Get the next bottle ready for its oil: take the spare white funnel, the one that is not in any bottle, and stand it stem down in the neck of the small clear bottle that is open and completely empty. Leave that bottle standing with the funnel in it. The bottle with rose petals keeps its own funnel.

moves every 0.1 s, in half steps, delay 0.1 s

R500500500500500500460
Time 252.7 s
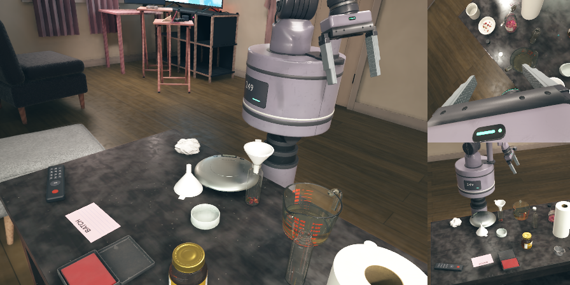C526 R590546437523590464405514473110e571422512

R494502501498496503460
R487506501497488508460
R473512503494474518500
R455522504489458529460
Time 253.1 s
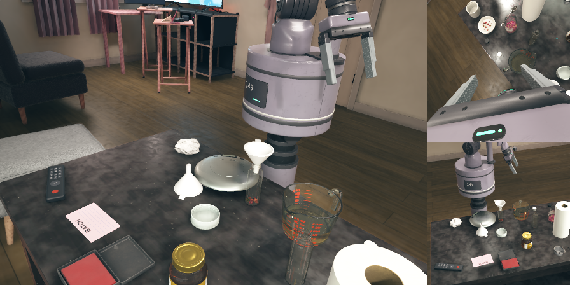C526 R586547437521591464408506462082e570423511

R443528508489448536480
R434532509491440540500
R431534510493436544500
R429534510494434545500
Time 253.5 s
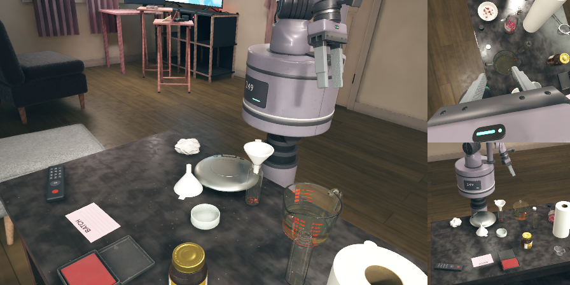C526 R573554439510593464435479427062e568424507

R429534510497434545500
R429534510500434544500
R431536510504436542500
R435536512506438539500
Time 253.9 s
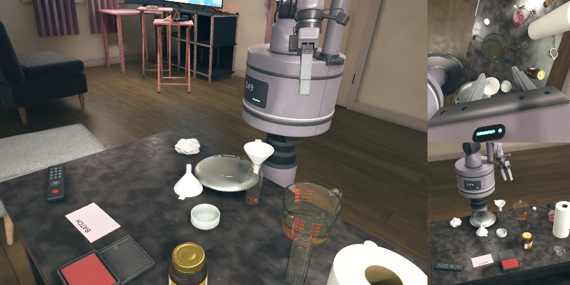C526 R558560441497594466488466407062e565426501

R435534512506438539500
R432534513511436540500
R429536513515434541500
R427536512517434542500
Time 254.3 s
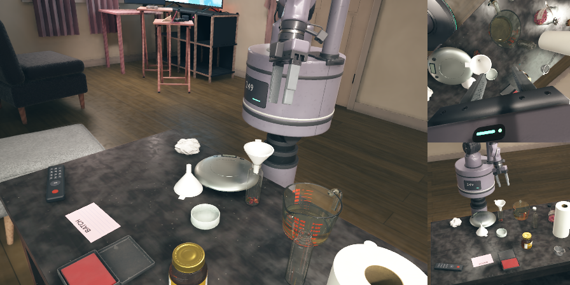C526 R543567443487594469543477413062e560429494

R430534511518434540500
R433534511520432537500
R435534512521432535500
R436534513523434536500
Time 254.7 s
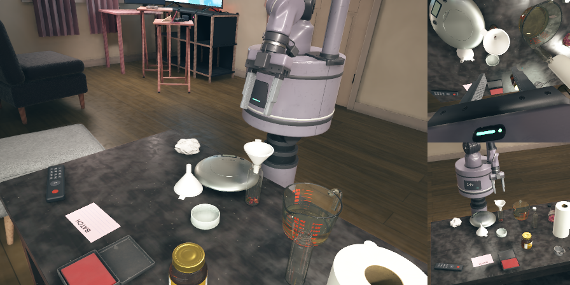C526 R528574445476593473584506446062e553434487

R438536514526434536500
R441536514528434533500
R443538514529434531500
R447540516531434532500
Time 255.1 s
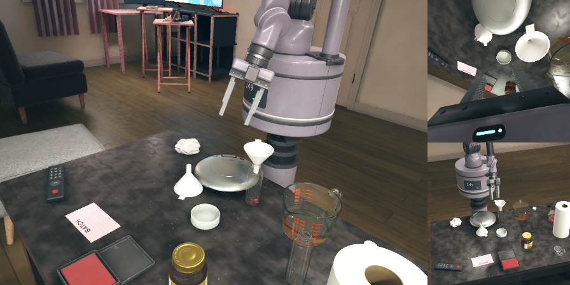C526 R515582448467592477594534497062e545442480

R448540517532434531500
R451542517535436527500
R454546519536436526500
R457548518537434527500
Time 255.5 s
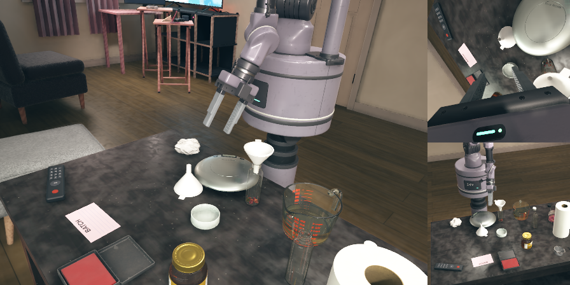C526 R505592452459589482573544551062e537452473

R460550521538434525500
R466554523538436525500
R472558525540436524500
R476562527541436522500
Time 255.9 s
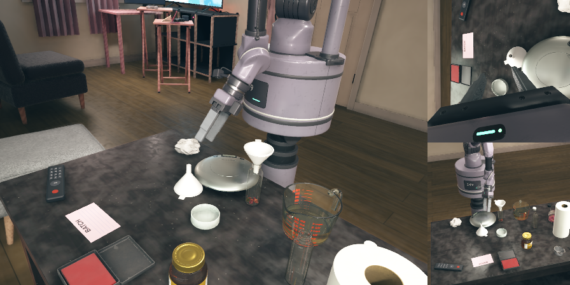C526 R497604457451586485529532590062e530465467

R482566529540438519500
R490566527537444517500
R497558525532454513500
R499540519520468510500
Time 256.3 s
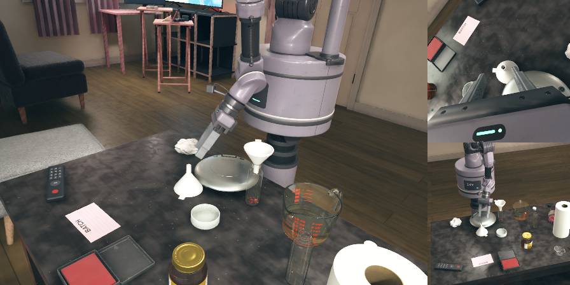C526 R494617463447584488486505599062e525481462

R502522511511482505500
R502508504
R500502500
hold
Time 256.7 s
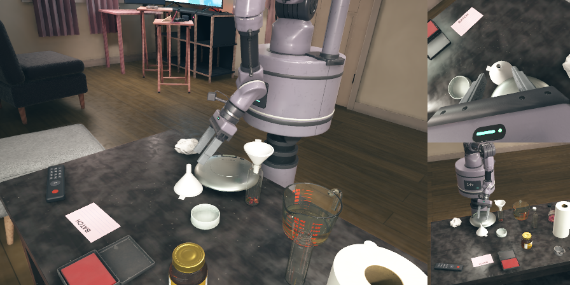C526 R494620465446583488478500598062e524485461

hold
R496506499500498500462
R490514497501498498500
R482526494501498498500
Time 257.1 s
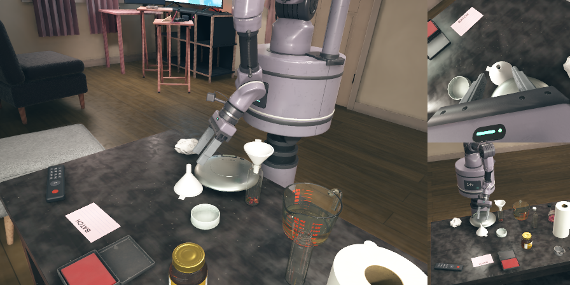C526 R493622465446583487477500597062e523486462

R477534494
R476534495
R481530496499502502500
R485522497
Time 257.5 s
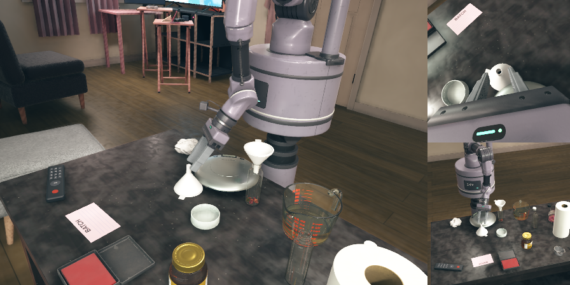C526 R488629463446583488477500597025e519493463

R491514499
R496506499
hold
R500500500
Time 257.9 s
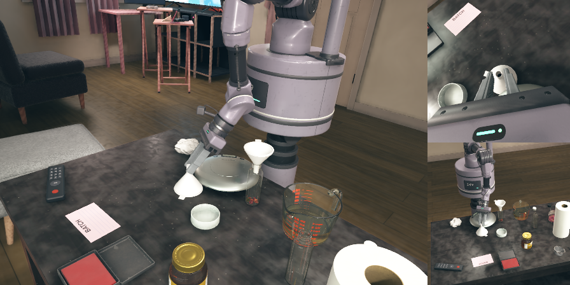C526 R487631463446583488478500597024e518495463

hold
R500500500500500500497
R500500500500500500496
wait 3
R500500500500500500497
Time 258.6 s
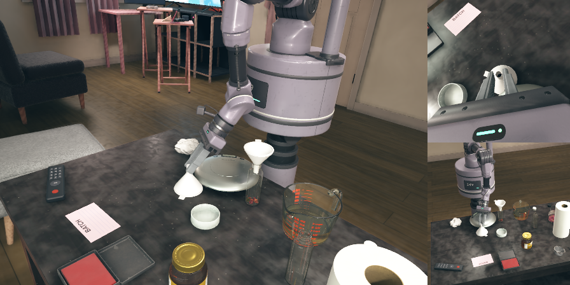C526 R487631463446583488478500597020e518495463

hold
R500500500500500500497
hold
R500500500500500500497
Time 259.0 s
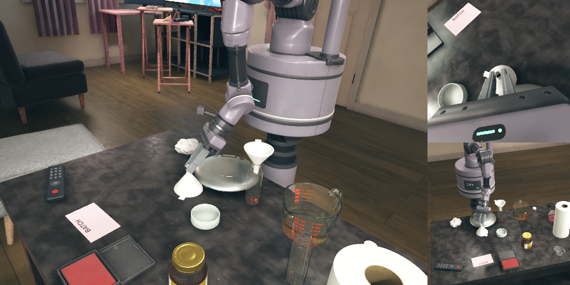C526 R487631463446583488478500597014e518495463

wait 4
R490498493497502500496
R478494486493506503508
R474480484483516500500
R477466484471526496500
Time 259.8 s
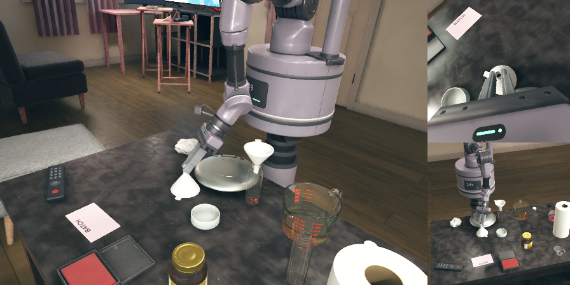C526 R483629461444582486484506598014e517494465

R483470486459538488500
R488484486453546483500
R489494485451550479500
R491500486450550477500
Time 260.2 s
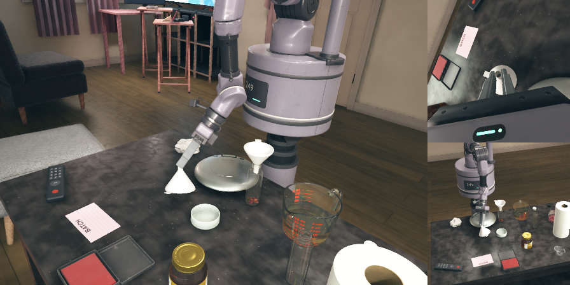C526 R480625457447581476519539590014e512490469

R489502487450550474500
R489502487451550472500
R491504486452550471500
R491506486453550469500
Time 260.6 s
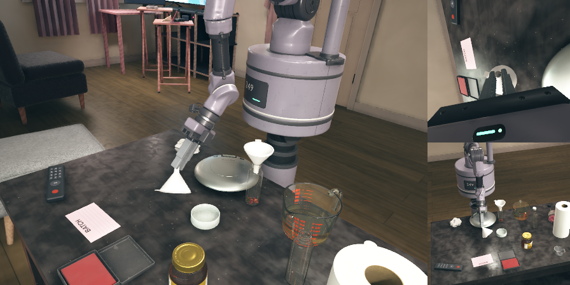C526 R478625454452581465558559556014e507491475

R489506487456548466500
R489506487455548463500
R491506486455548463500
R491506486458548462500
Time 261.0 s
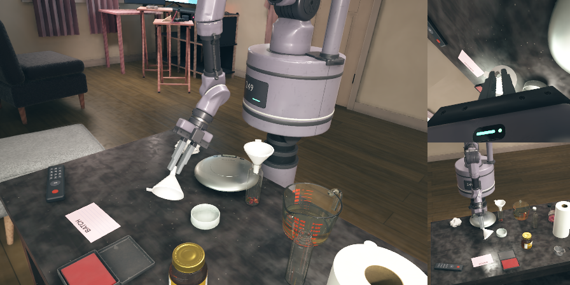C526 R476627451459579455586550509014e501493480

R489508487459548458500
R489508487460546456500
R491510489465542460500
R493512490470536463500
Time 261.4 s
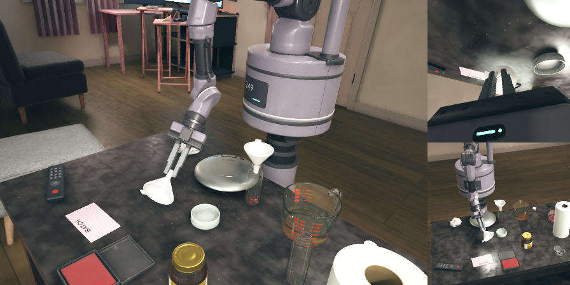C526 R473629448465576445592518467014e497497486

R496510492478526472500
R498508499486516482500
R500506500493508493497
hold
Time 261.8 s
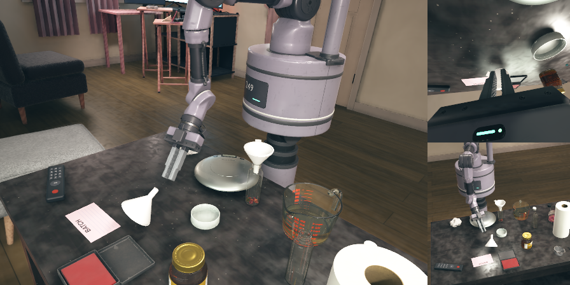C526 R473631447468574441588500453012e495500488

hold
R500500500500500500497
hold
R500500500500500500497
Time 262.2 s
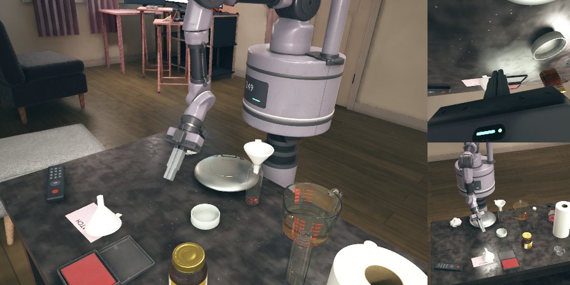C526 R473631447468574441588500453001e495500488

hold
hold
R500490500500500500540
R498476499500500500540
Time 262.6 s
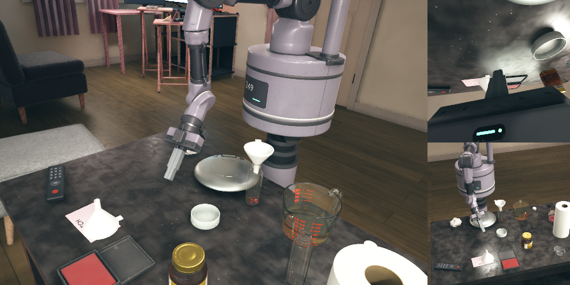C526 R473630447468574441588500453000e495500488

R487458491502502501540
R474446479500506503540
R454450462500510503540
R434462448502514504540
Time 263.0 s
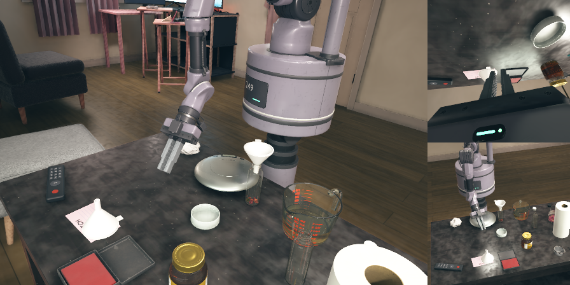C526 R467620443465574443586501449034e498490486

R423474439499518504528
R421482438498520503500
R421492438496522502500
R423502439494520501500
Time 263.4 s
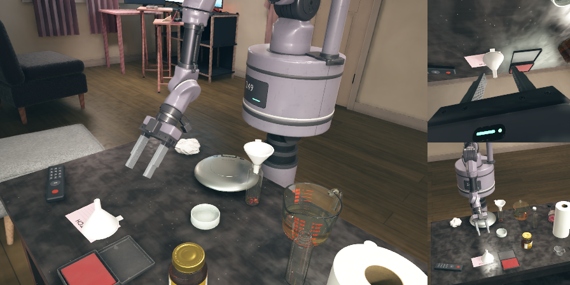C526 R450616429455572448578502437062e501491481

R435516446493518503500
R447528457493514503500
R467530474496508502500
R485524487
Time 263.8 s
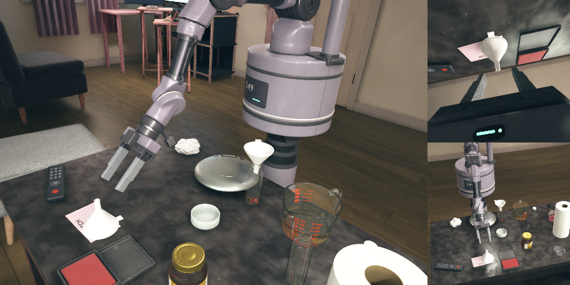C526 R438621420450570449571500430062e502503478

R494512495499502502500
hold
hold
hold
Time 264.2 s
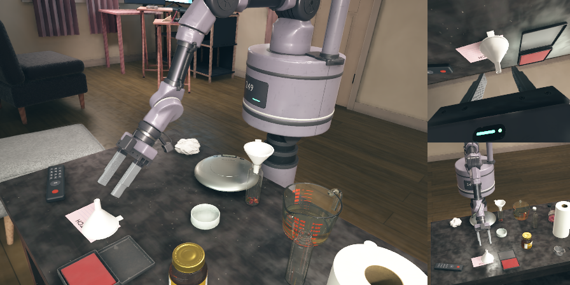C526 R437622419449570450570500429062e502505478

R495506496501502498462
R490512493502502497500
R483520486502504497500
R477526481502504497500
R475526480500504500500
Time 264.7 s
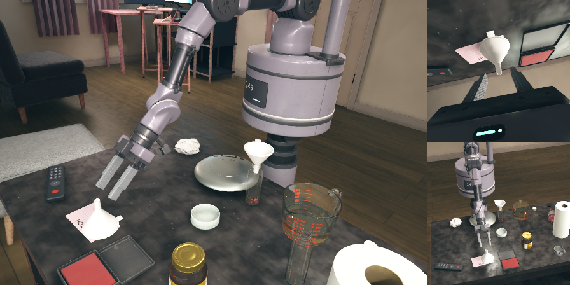C526 R434626417450572452569499427034e503512477

R478522482498502503500
R485516487496500505500
R490512493496500505500
R495506496
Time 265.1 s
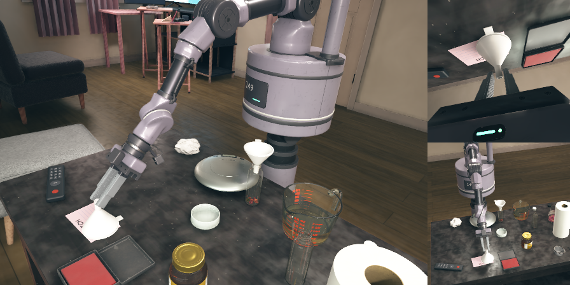C526 R430630413448570451568500427024e504520477

hold
hold
R498498499500500500497
R498498499500500500496
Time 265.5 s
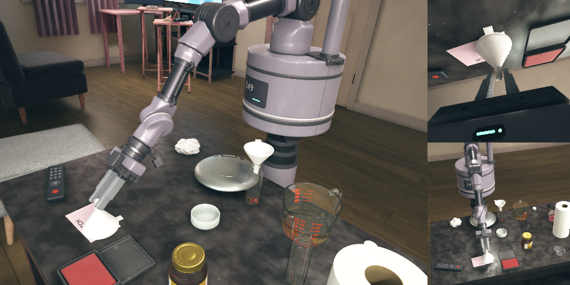C526 R430631413447569451568500427024e504520477

R500500500
hold
R500500500500500500497
R500500500
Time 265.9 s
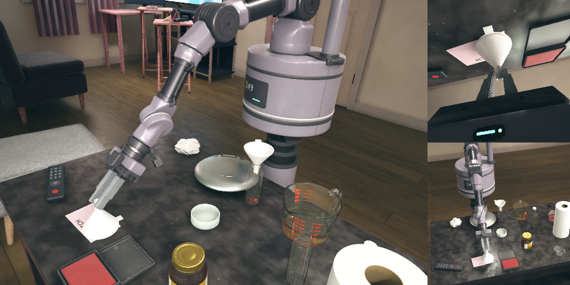C526 R430631413447569451568500427017e504520477

R500500500500500500497
hold
R500500500500500500497
hold
hold
R500500500500500500496
R500500500500500500508
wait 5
R500490500501502498500
R502476501501504496500
